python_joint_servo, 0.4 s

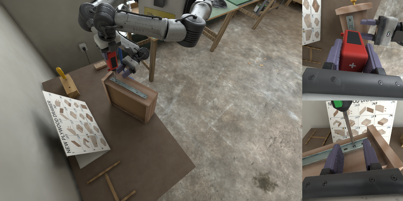R joints 90 9 -125 113 17 -115 -49, 513 -55 1093, 92 -33 -20, -33 -94 3, 40. L joints 98 6 -85 72 104 -91 130, 555 -69 1258, -8 -17 -98, -89 45 -1, 42. Torso joints 465. Base. Camera 976 298 1700, -50 -17 -85, -39 92 5
right.servo_j([1.569, 0.152, -2.176, 1.978, 0.303, -2.004, -0.848])
right.gripper.move(0.040)
left.servo_j([1.713, 0.110, -1.483, 1.258, 1.814, -1.580, 2.273])
left.gripper.move(0.042)
torso.move(0.465)
base.move(0.000, 0.000, 0.000)

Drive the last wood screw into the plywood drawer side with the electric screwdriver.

left.servo_j([1.708, 0.091, -1.476, 1.225, 1.824, -1.627, 1.998])
left.gripper.move(0.032)
